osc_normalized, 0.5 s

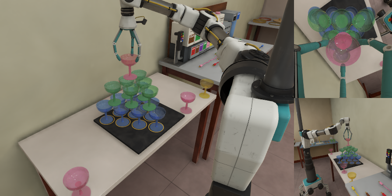R 580 -397 388, 0 1 -100, -26 97 1, 84, tips 0 -47 199, 43 25 199, -43 24 199. Base. Camera 64 422 771, 38 -75 -55, -89 -45 0

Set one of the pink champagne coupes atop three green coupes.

[0.026, -0.335, -0.107, 0.000, 0.000, 0.000, 0.20, 0.000, 0.000, 0.000, 0.000, 0.000, 0.000, 0.000, 0.000, 0.000, 0.000, 0.000, 0.000]
